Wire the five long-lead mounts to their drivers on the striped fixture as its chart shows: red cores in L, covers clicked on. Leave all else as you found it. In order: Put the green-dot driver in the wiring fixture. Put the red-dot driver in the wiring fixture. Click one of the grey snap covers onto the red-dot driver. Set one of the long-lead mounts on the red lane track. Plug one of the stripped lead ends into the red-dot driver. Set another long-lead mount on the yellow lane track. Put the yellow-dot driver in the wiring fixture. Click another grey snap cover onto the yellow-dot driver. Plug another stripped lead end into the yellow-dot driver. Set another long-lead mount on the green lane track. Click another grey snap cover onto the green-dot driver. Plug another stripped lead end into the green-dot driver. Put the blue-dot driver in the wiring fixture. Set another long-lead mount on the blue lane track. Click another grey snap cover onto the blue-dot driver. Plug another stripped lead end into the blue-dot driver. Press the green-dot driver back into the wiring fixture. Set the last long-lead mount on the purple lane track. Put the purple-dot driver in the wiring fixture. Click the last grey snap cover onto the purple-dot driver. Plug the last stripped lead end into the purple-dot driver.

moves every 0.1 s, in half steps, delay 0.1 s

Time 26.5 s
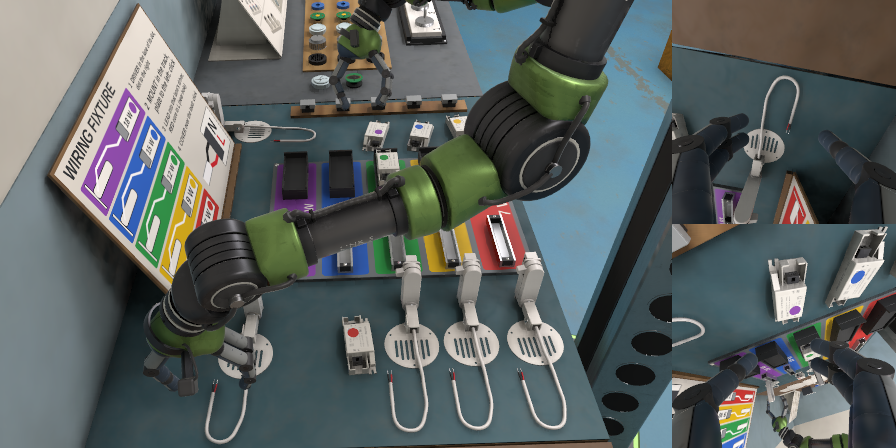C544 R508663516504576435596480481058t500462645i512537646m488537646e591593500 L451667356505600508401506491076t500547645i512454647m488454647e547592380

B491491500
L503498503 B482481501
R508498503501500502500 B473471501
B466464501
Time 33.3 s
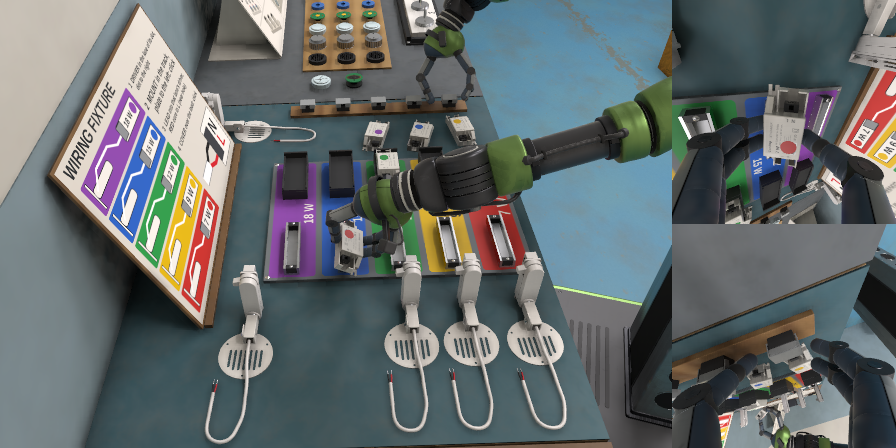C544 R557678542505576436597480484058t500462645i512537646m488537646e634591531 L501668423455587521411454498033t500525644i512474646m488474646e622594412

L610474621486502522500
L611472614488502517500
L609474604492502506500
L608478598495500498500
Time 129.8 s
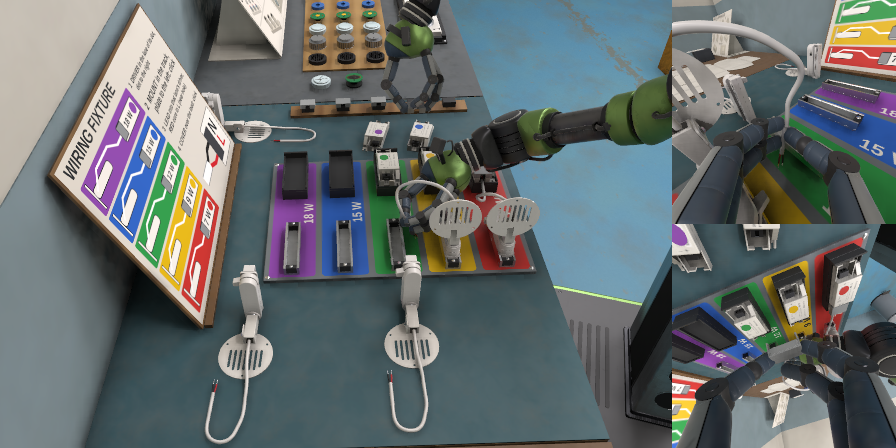C544 R531649488505579438597480484015t500482645i512524646m488503640e630592518 L525672435438533428431521569000t500508645i512493647m488492647e617594414

L511470515533486500500
L518476525551478501500
R504500498 L523484531564472502500
L525490535572470503500
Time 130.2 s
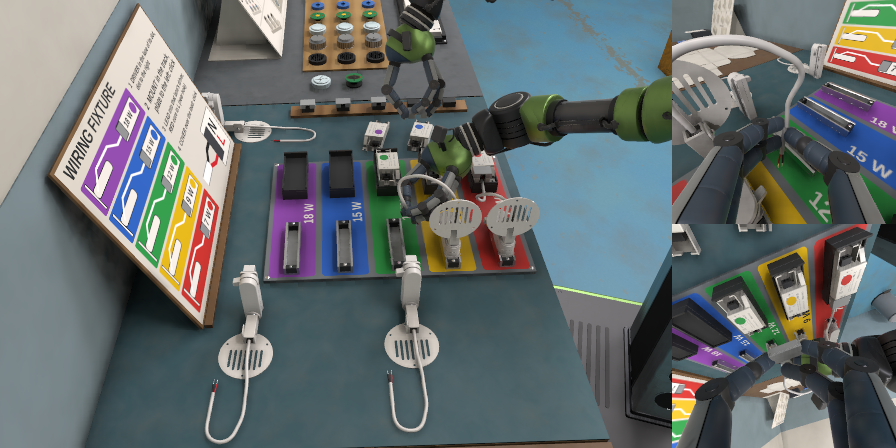C544 R531649484505579438597480483015t500482645i512524646m488503640e631592517 L526667437443544431426510567000t500508645i512493647m488492647e620594410

L525492537573468502500
R502498499 L527494536573468502500
L529494535575468501500
L530496532576468503500
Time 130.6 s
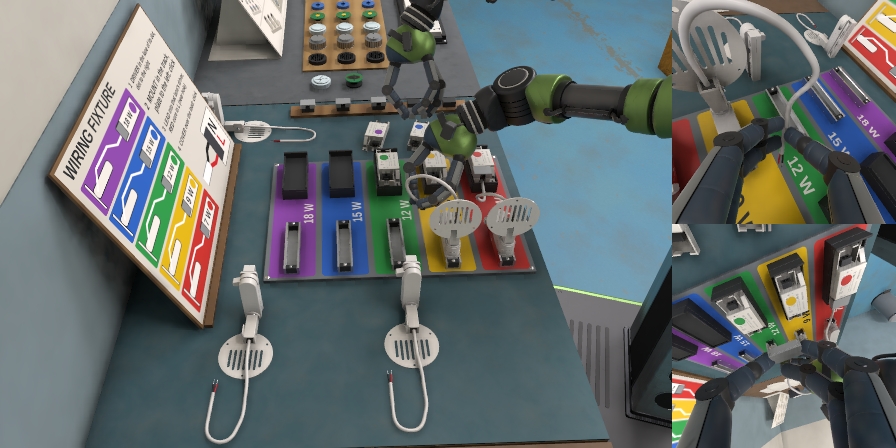C544 R531649484505579438597480483015t500482645i512524646m488503640e631592517 L530666443454570446416484551000t500508645i512493647m488492647e624594406

L531504534576468503500
L535512533574468504500
L536522532569470502500
L537526527563472502500
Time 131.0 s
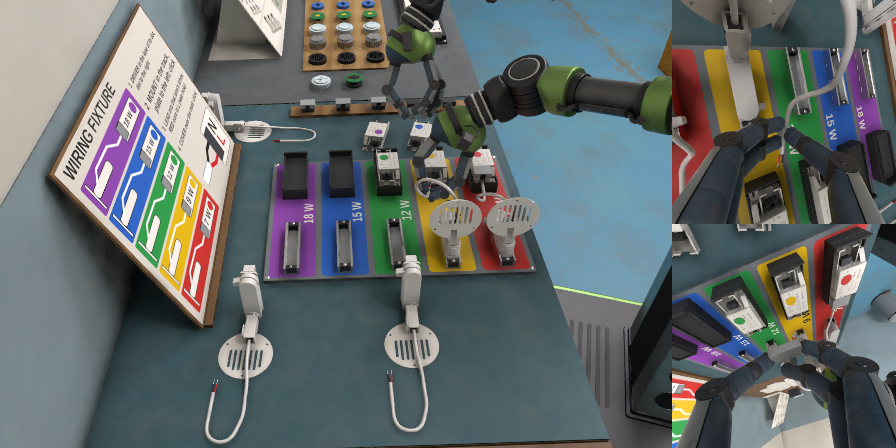C544 R531649484505579438597480484015t500482645i512524646m488503640e631592517 L535667450460588473409466523000t500508645i512493647m488492647e628593401

L528522523547480501500
L519514513531488501500
L510508507
hold
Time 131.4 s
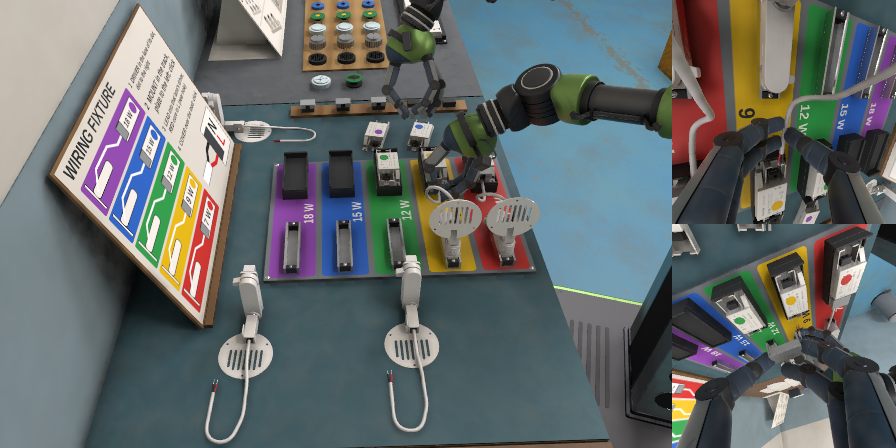C544 R531649484505579438597480483015t500482645i512524646m488503640e631592517 L540671454462592495408462500000t500508645i512493647m488492647e631592398

L503500501502498499500
hold
hold
hold
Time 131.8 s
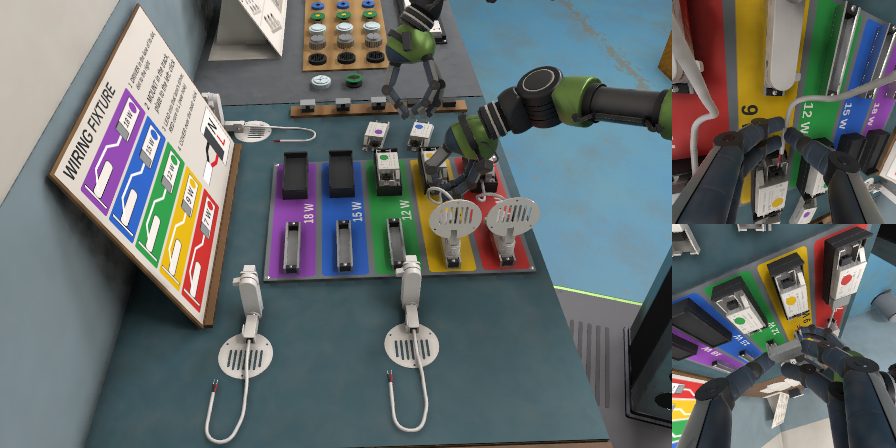C544 R531649484505579438597480483015t500482645i512524646m488503640e631592517 L541672454462593498407462498000t500508645i512493647m488492647e632592398

hold
L502500499
L502502499500500496500
L500504500500502489500
L498506501500502480500
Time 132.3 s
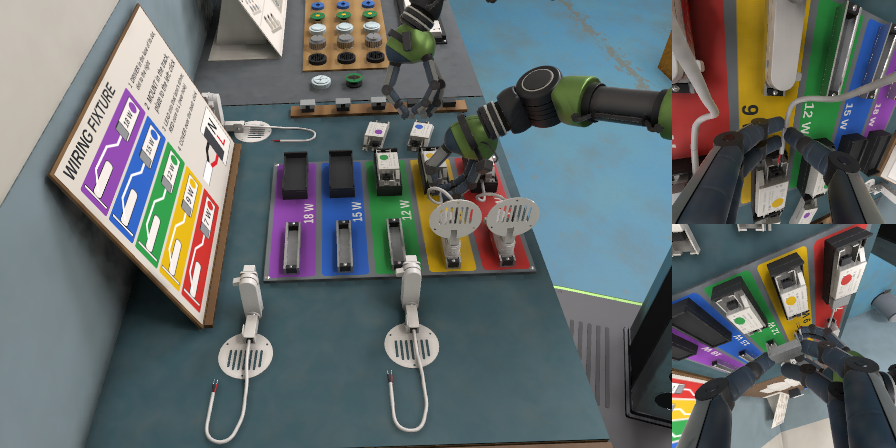C544 R531649484505579438597480483015t500482645i512524646m488503640e631592517 L541672454464593498407463498000t500508645i512493647m488492647e632592398

L495508504499502478500
L495508509501502478500
L497510512500502485500
L499510513500502489500
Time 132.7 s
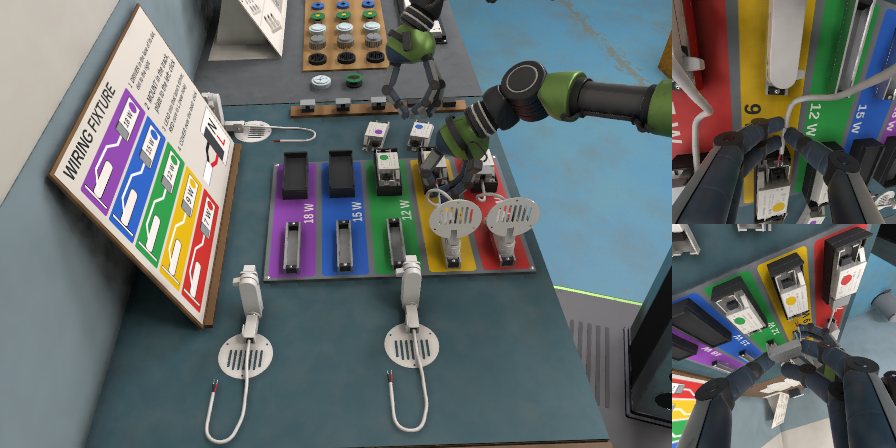C544 R531649484505579438597480483015t500482645i512524646m488503640e631592517 L540674455475597498403475499000t500508645i512493647m488492647e630593401

L500508515
L501504517
L503504516
L503502516
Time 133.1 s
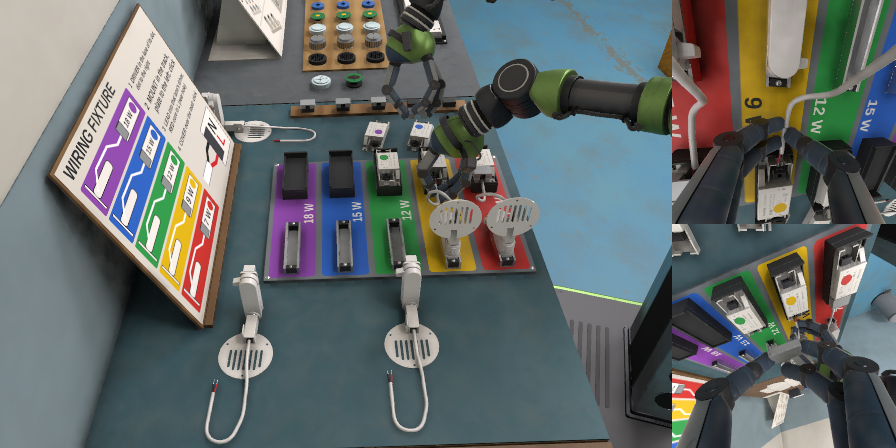C544 R531649484505579438597480483015t500482645i512524646m488503640e631592517 L540675458478598498402478500000t500508645i512493647m488492647e628594403

L501500517
L501498517
L500498520
L501498522
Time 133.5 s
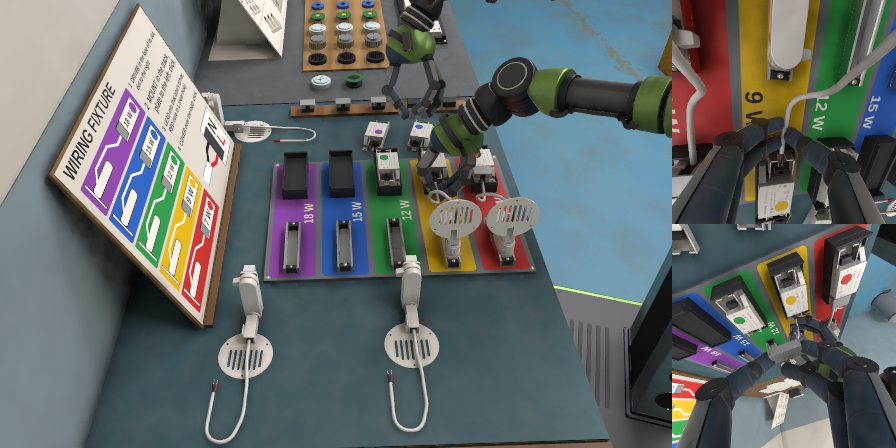C544 R531649484505579438597480484015t500482645i512524646m488503640e631592517 L540676459478598497402478500000t500508645i512493647m488492647e626594404

L500496524
L500496524
L500496520
L501496513
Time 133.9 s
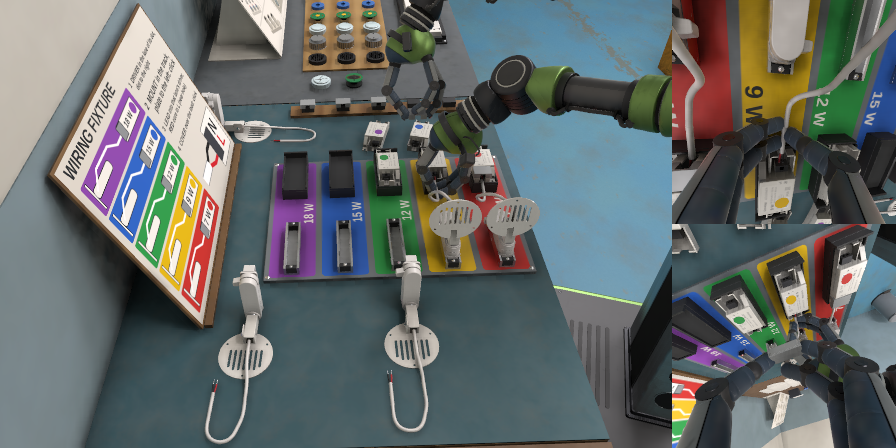C544 R531649484505579438597480484015t500482645i512524646m488503640e631592517 L540676461478598497402478500000t500508645i512492647m488492647e625594405

L501496506
L501496502
L500496500
L502496499
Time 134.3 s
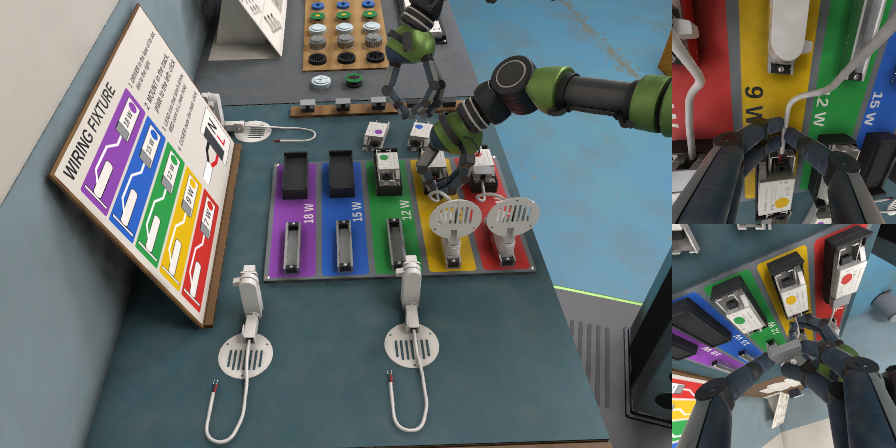C544 R531649484505579438597480483015t500482645i512524646m488503640e631592517 L540676461478598497402478500000t500508645i512492647m488492647e625594405

hold
hold
hold
Rt500520491i500469486m500498499 L500498500i500521490
Rt500523490i500467485m500496498 L500496500t500489493i500509495m500508495
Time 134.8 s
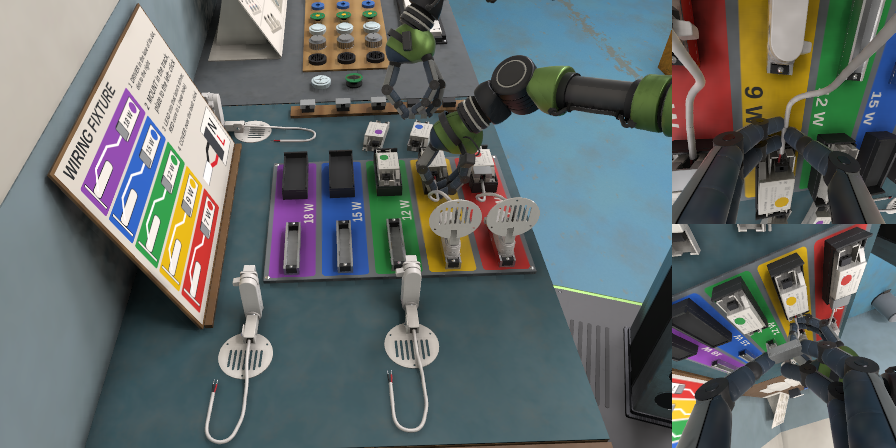C544 R531649484505579438597480483015t500482645i512524646m488503640e631592517 L540675461478598498402478500000t500508645i512493647m488492647e626594405

Rt500525489i500465484m500494498 Lt500513500i500486500m500485500
L503496501t500526501i500475500m500470500
L503494501t500534501i500467499m500469500
Rm500499500 L502488499t500525501i500475500m500477500
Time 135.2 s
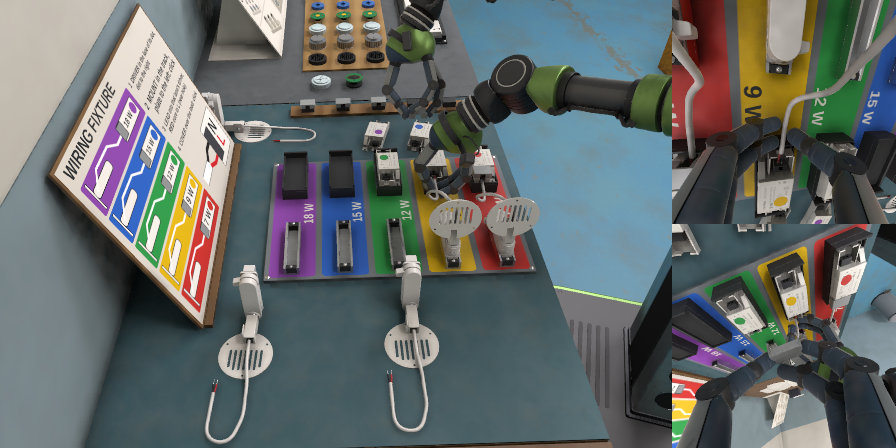C544 R531649484505579438597480483012t500483645i512525646m488498639e631592517 L540675461478598498402478500017t500517645i512484647m488482647e626594405

L496472500503500503500t500513500i500487499m500486499
R502500499t500523490i500465484m500501500 L484456498506500508500t500503500m500495500
R503502497 L451446498514498520500m500499500
R506506493 L416442499525496530500
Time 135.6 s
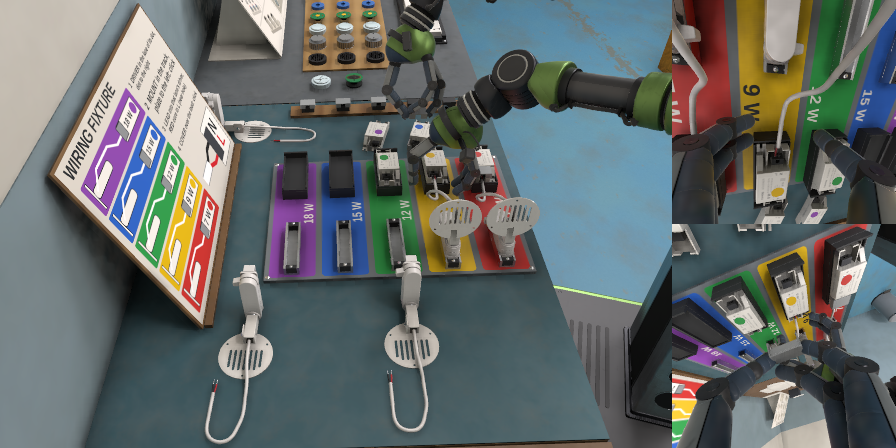C544 R531649484505579438597480483011t500483645i512525646m488497638e631592517 L539671461477597499403477500065t500541646i512460647m488458646e627594404

R512520479 L383442494537496538500
R518538463 L363444488547498540500m500501500
R526556446499500498500 L362450462557502538500
R531568438 L375456432563506533500
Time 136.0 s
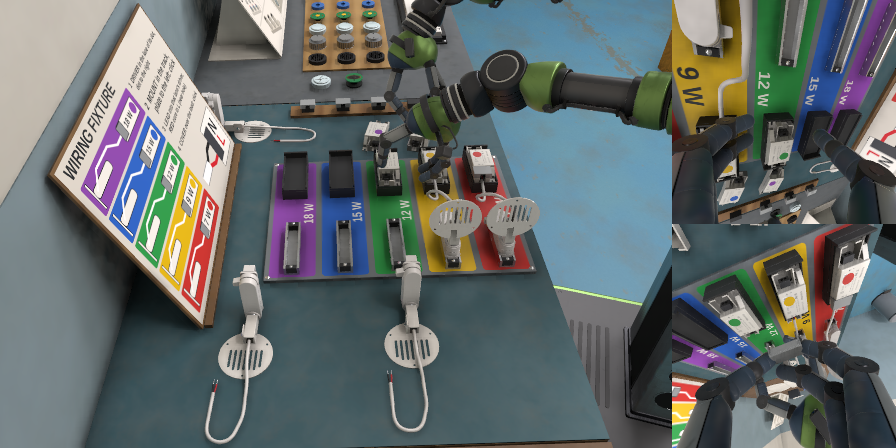C544 R532652481505579438597480484012t500483645i512525646m488498638e631592516 L521662461459590516409460492064t500541646i512460646m488459647e628594406

R533570437501500497500 L411468395566510525500
R531566442 L443472370568514520500
R522550457 L478474350565518512500
R514532474500500500500 L500472340560520506500
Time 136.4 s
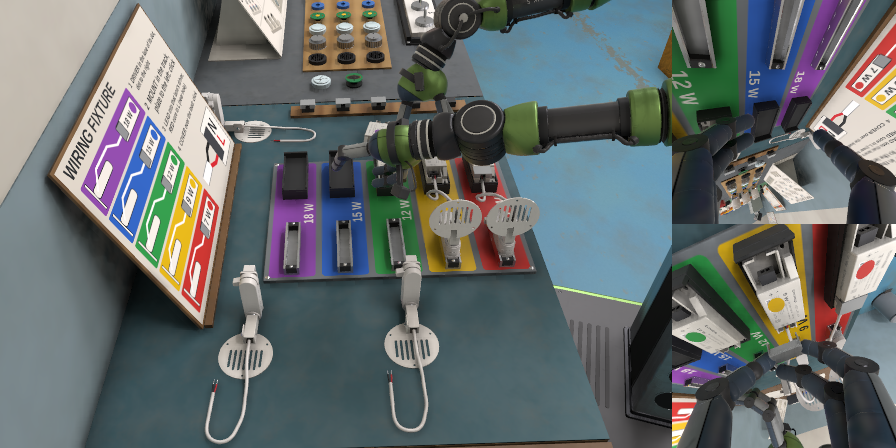C544 R537664471507579439596479484012t500483645i512525646m488498638e632592514 L503656447448570548415452479064t500541646i512460646m488459647e627594411

R508516488 L524478340552526494500
L540482341545530482500
L554492344534534469500
L567502347525536458500
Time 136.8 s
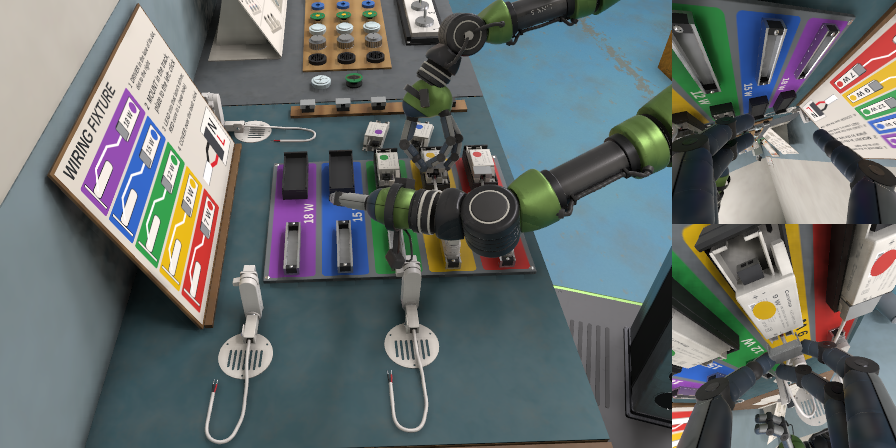C544 R538668468507579439596479484012t500483645i512525646m488498638e632592513 L504652421457551575412460476064t500541646i512460646m488460647e617594412

L573520355514536450500
L574534368507532448500
R503498501 L562544395503526457500
L547544428499518470500
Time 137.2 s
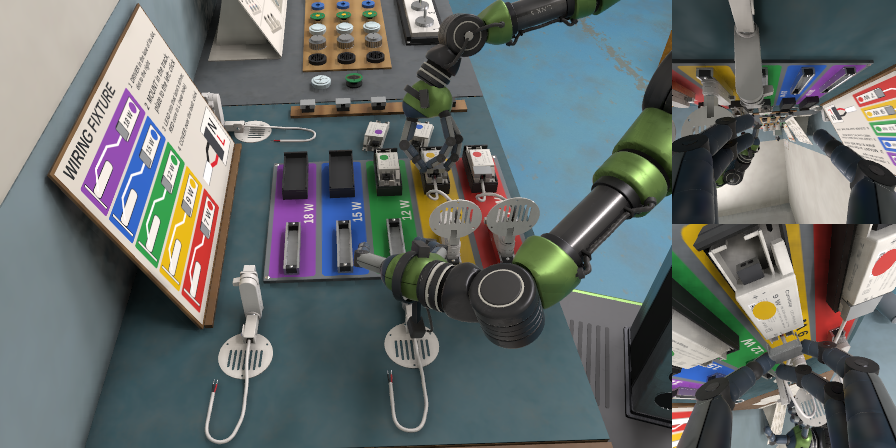C544 R538668468507579439596479484012t500483645i512525646m488498638e632592513 L516655397485548586401486491064t500541646i512460646m488460647e602592399

L527534462496512482500
L513520485
L505508498
hold
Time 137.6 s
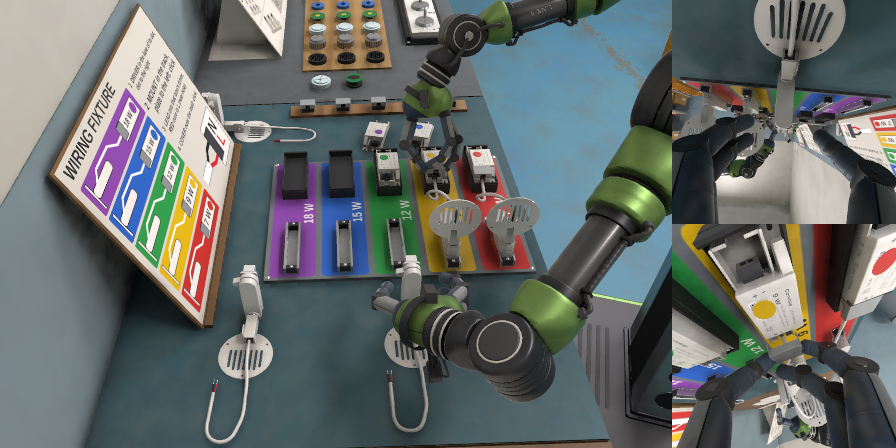C544 R538668467507579439596479484012t500483645i512525646m488498638e632592513 L522661387499550587400500499064t500541646i512460646m488460647e595589390

hold
L503500501500500500500
hold
hold
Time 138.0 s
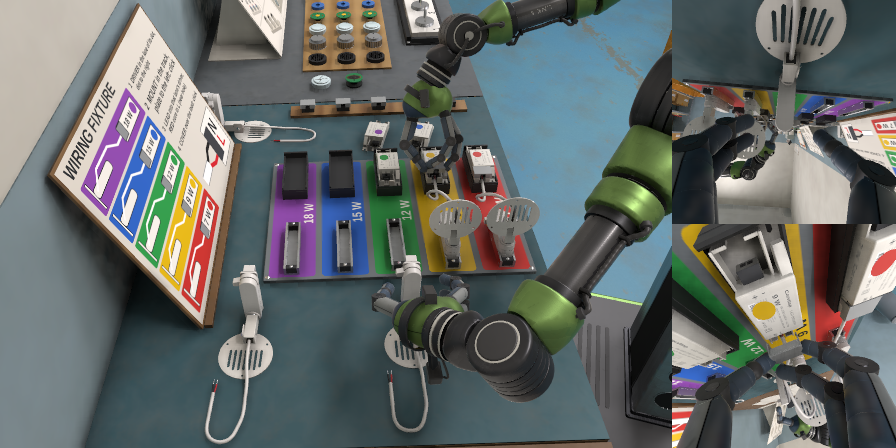C544 R538668468507579439596479484012t500483645i512525646m488498638e632592513 L522662387499550586400500499064t500541646i512460646m488460647e594589390

hold
hold
hold
R503498503 L502496504
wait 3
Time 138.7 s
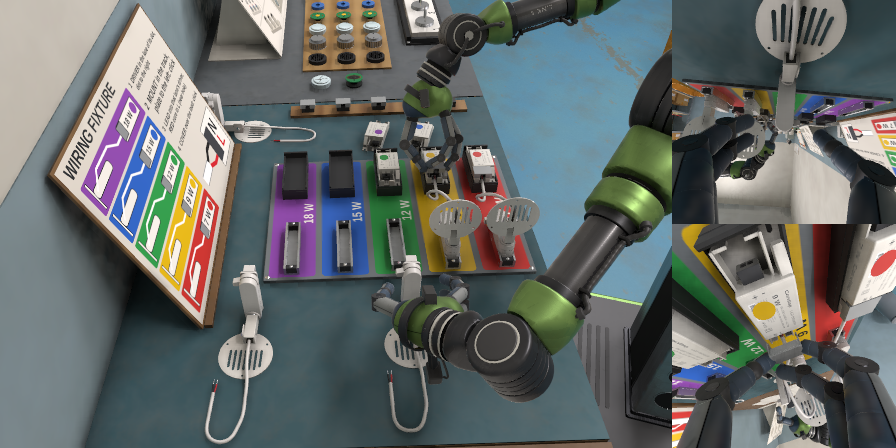C544 R538668468507579439596479484012t500483645i512525646m488498638e632592513 L522661387499550587400500499064t500541646i512460646m488460647e594589390

R502500504 L502500505t500496500i500504500m500504500
R502502505 L502504510t500495500i500505500m500505500
R501508506497502499500 L503514521t500495500i500505500m500505500
R501512506 L502524534t500495500i500505500m500505500
R502516505 L502532543t500495500i500505500m500505500
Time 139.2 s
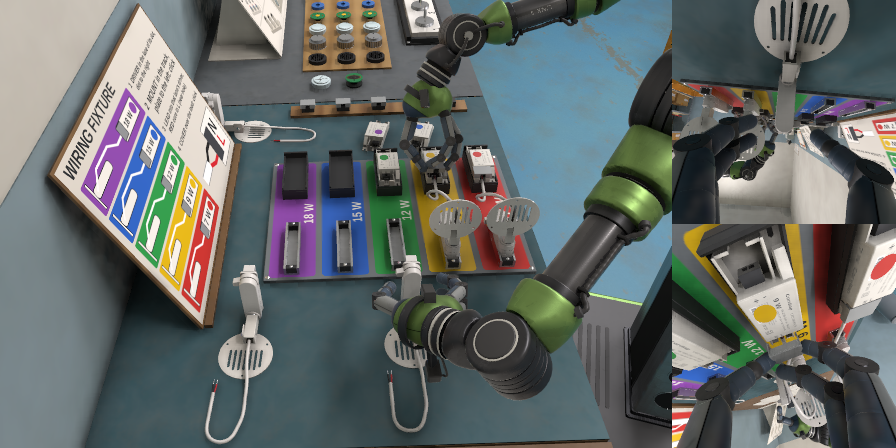C544 R538669468507578438596478484012t500483645i512525646m488498638e632592514 L522662389499550587400500499056t500537646i512464646m488463647e595589390

R502518504 L501536546t500495500i500505500m500505500
R503522503 L501532541t500494500i500505500m500505500
R501522502 L502526534t500494500i500505500m500505500
R503524501 L504516523t500494500i500505500m500505500
